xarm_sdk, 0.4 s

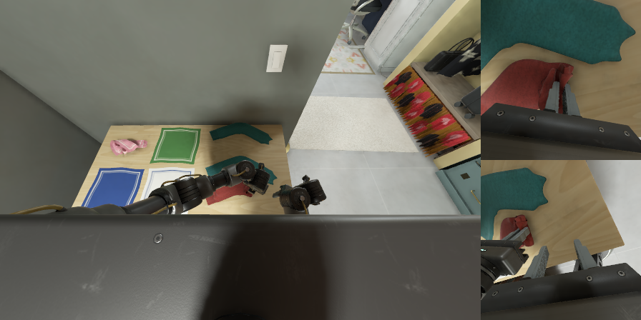R 309 -188 862, 13 32 -94, -34 -87 -35, 50. L 384 -66 802, 19 4 -98, -49 -86 -13, 9. Base. Head 0 62. Camera 114 -1 1611, 47 0 -88, 0 -100 0
right.set_servo_cartesian([309.4, -187.6, 862.1, -159.6, -0.3, -21.3])
right.set_gripper_position(386)
left.set_servo_cartesian([383.7, -66.5, 801.8, -172.3, -8.1, -30.5])
left.set_gripper_position(67)
base.move(0.0, 0.0, 0.0)
head.move(0.1, 62.0)

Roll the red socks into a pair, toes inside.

right.set_servo_cartesian([309.7, -187.2, 862.1, -159.6, -0.3, -21.3])
left.set_servo_cartesian([386.8, -51.9, 823.2, -185.4, -7.4, -25.2])
left.set_gripper_position(53)
base.move(0.2, 0.0, 0.0)
